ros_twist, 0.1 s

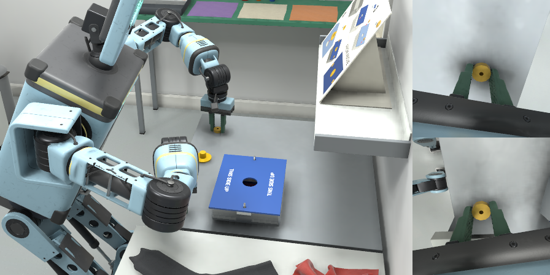R 329 -94 16, 0 0 -100, 99 13 0, 28. L 389 364 17, 0 0 -100, -98 22 0, 28. Base. Camera 597 -1306 1041, -13 84 -53, 99 13 -2

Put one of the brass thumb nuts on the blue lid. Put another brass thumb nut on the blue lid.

right_twist: {linear: {x: 0.003, y: -0.005, z: 0.025}, angular: {x: 0.00, y: 0.00, z: 0.00}}
right_gripper: {position: 0.022}
left_twist: {linear: {x: 0.004, y: -0.007, z: 0.024}, angular: {x: 0.00, y: 0.00, z: 0.00}}
left_gripper: {position: 0.021}
cmd_vel: {linear: {x: 0.000, y: 0.000}, angular: {z: 0.00}}
